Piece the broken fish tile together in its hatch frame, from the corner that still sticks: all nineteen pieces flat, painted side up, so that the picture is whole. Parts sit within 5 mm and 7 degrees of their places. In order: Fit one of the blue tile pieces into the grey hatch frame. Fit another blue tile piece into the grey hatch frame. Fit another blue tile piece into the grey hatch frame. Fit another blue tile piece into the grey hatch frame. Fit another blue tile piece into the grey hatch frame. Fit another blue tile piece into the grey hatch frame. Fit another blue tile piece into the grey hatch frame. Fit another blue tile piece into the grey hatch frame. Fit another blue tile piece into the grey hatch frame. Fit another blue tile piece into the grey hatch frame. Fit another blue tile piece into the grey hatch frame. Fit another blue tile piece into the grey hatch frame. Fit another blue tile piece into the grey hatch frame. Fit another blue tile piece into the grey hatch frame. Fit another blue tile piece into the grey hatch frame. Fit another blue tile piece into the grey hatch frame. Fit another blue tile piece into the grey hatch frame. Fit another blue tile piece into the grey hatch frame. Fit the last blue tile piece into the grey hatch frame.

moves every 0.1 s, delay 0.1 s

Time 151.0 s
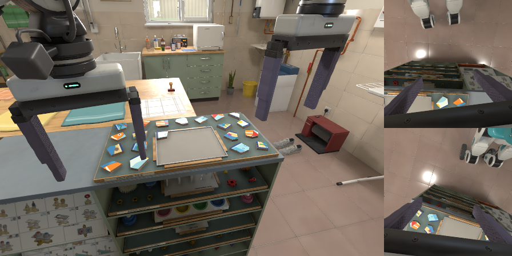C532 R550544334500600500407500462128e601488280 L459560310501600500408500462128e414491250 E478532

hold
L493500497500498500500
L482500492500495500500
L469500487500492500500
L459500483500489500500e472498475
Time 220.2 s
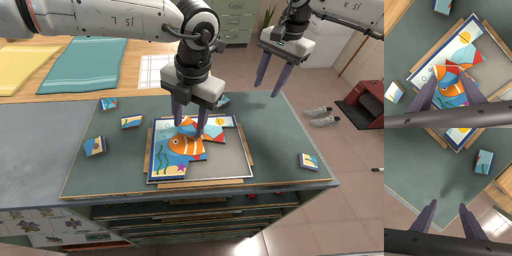C550 R561593368499600500440499580056e594525299 L500595325494600502589506455058e435511294 E495550

R500499501500500499500 L540505469500466500500
L529504478500475500500
R499500500 L515502489500486499500
L505501496
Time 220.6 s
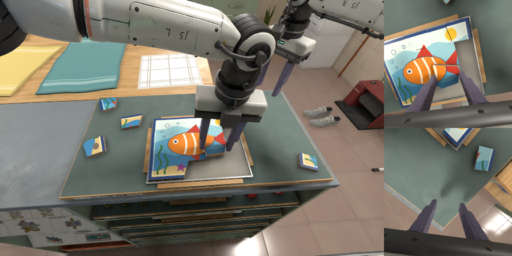C550 R562593368500600500441500580056e593525300 L515597313493600500600507498058e450509293 E495550

hold
hold
L500507500
L500513500
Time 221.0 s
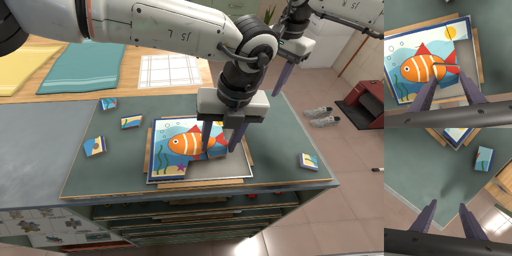C550 R562593368500600500441500580056e593525300 L516597313494600500600506500058e451509293 E495550

L498511501
L497504503
R500500500 L498500503
L499500501500500500507
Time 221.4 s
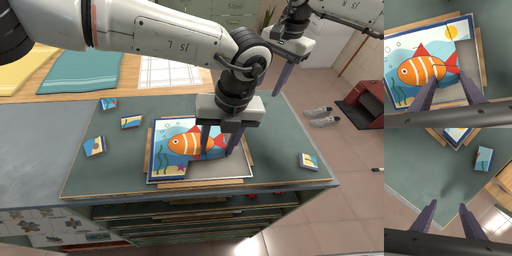C550 R562593368500600500441500580056e593525300 L515601313494600500600506500058e451511294 E495550

hold
hold
hold
hold
hold
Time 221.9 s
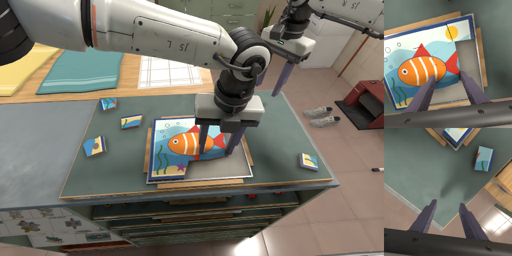C550 R562593368500600500441500580056e593525300 L515601313494600500600506500065e450511294 E495550

L500499500
L500494500
R499500500 L498488501500500500507
R492501499 L487486506500499499500
R484502499 L473487511
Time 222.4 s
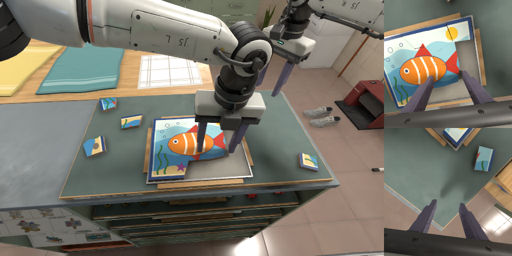C550 R561593368500600500441500580056e593525300 L515598314494600500600506500072e450510293 E495550

R475503498 L458492517500498499500
R469504497 L448497521500498498500
R467503497 L444500523500498498500
R466501498 L444501523500498499500
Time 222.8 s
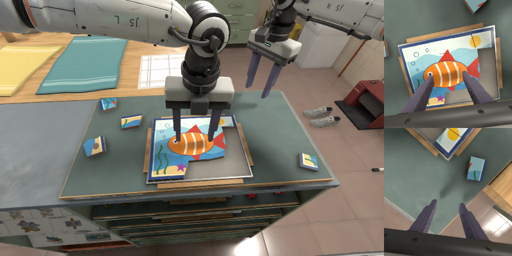C550 R552595367500600500441500580056e589526302 L498595321496600500600504503072e433508293 E495550

R467500497 L444500523499498499500e460502491
R467500497 L444501523499497499500
R467504497 L444503523500497499500
R468508497 L446508522500498499500
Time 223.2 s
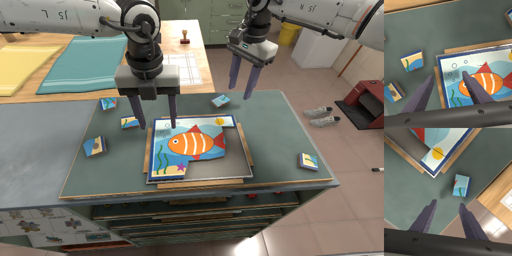C550 R537595366500600500441500580056e580526305 L473595331499600500600501506072e414509289 E495550

R473509498e481501504 L455509519500498500500
R481508499 L466508514
R490504499 L482505508
R497502499
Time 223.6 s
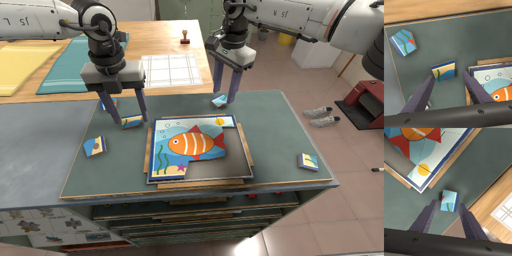C550 R525598365500600500441500580056e572527307 L454598339500600499600500509072e404513286 E495550

L500500500
hold
R500501500 L500500500
R500505501 L501504500
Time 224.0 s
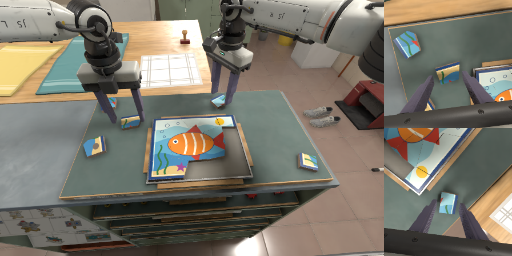C550 R524599365500600500441500580056e572527307 L452599339500600499600500509072e403514286 E495550

R500508501 L502508500
R500508501 L501509499
R500507500 L500507500
R500505500 L500504500
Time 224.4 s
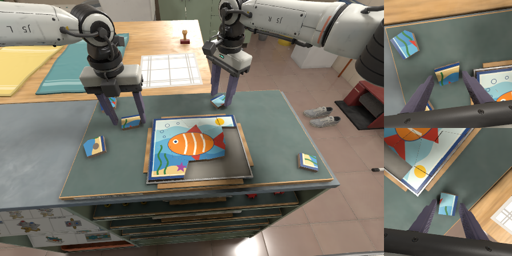C550 R524601365500600500441500580056e571528307 L453602339500600500600500509072e404515286 E495550

R501502500500500500484 L500502500501500500484
hold
R500500500
hold
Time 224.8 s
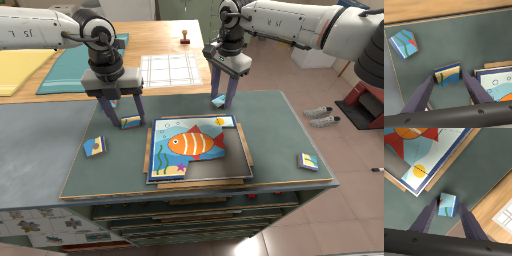C550 R524603365500600500441500580056e571529307 L453603339500600500600500509072e403515286 E495550

hold
hold
R500498500 L500498500
R500490500 L500490500
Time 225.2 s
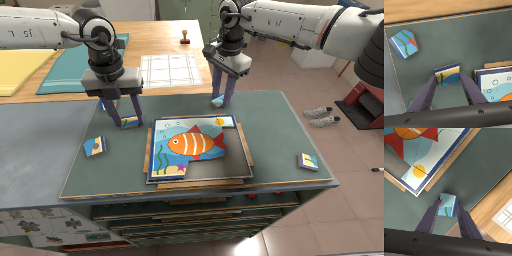C550 R524603365500600500441500580043e571529307 L453603339500600500600500509058e403515286 E495550

R501482499500502500500 L501482499500501500500
R505481493500511500500 L507481495499511500500
R509485487500522500500 L513485491499523500500
R514492481500533500500 L519492486500535500500
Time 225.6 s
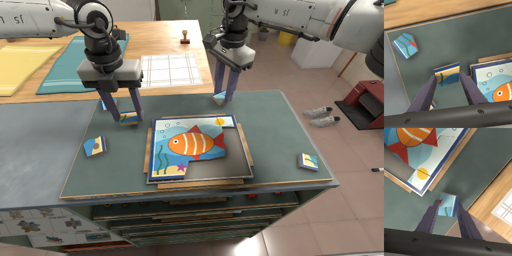C550 R526596363500600500450500587043e573526306 L455596338500600500600500497058e404513285 E495550

R518498475500541500500 L524498483500543500500e505498502
R519500472500545500500 L526501481499546500500e507499503
R520500473499546500500 L526500481499547500500e507501504
R519499473499546500500 L525500480500548500500e507501504
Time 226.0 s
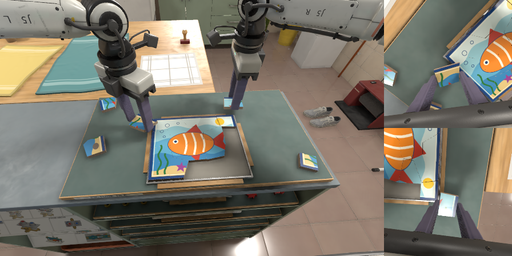C550 R533595353500600501510499600043e587522302 L465595330500600500578500437058e406512286 E495550

R519499473499546500500 L525500481500548500500
R520499472500546500500e527491483 L526500481499547500500
R520499473500547500500 L526500481499547500500
R519498473499547501500 L526500481500548499500
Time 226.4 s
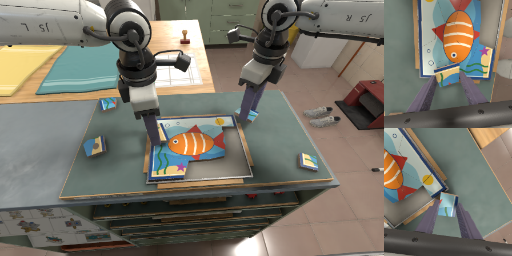C550 R542594341500600501572499570043e600519295 L476595322499600500517500401058e410513288 E495550

R519497474499544501500 L526500481500548499500
R516497478499537500500 L526500481499547500500
R512498483499528499500 L525500481499547500500e519502507
R506499491499515499500 L525500481500547500500
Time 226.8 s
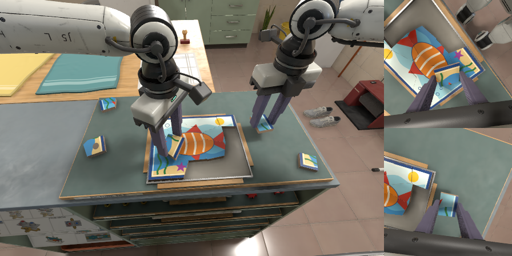C550 R549593330500600501599500516043e610518287 L487595314500600500447500415058e415515291 E495550

R502499498499505500500 L526500481500548500500
R500500500 L526502481500548500500
L525505482500546500500
L520506485500538500500
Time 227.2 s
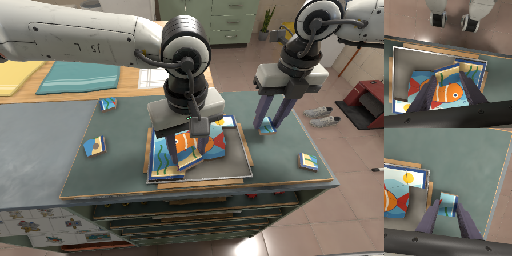C550 R550593329500600500600500507043e612518286 L498595305500600500404500472058e424517294 E495550

L515505489500528500500
L508503494500516500500
L503501498
hold
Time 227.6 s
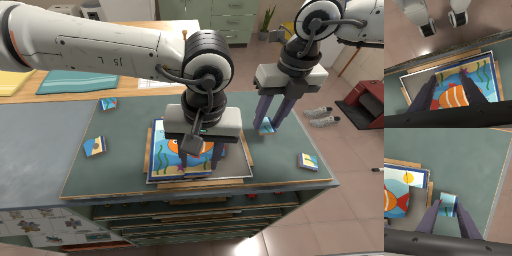C550 R550593329500600500600500508043e611518286 L504597301500600500400500508058e430519296 E495550

hold
L500505500
L500509500
L499507502
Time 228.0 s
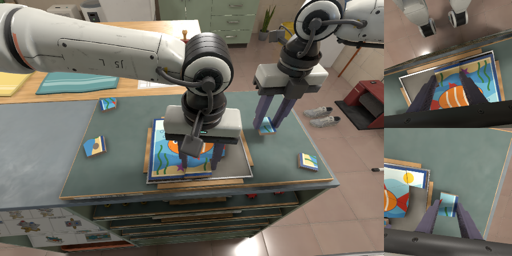C550 R550593329500600500600500508043e611518286 L504599301500600500400500508058e430520296 E495550

L498502503
L499502503500500503500
L500503501500500506500
L500502500501500505500
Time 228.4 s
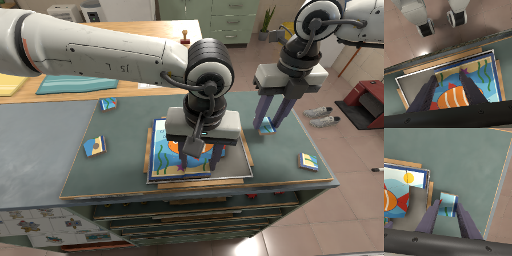C550 R550593329500600500600500508043e612518286 L504601302497600500400497508058e431521296 E495550

L500501500501500502507
hold
L500501500
hold
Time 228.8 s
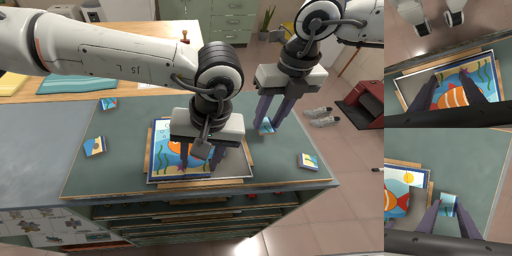C550 R550593329500600500600500508043e612518286 L504601302494600501400494508065e434520296 E495550

L500499500e500495499
L500493500
L498488500500498500504
R496500499 L487486503500489500500
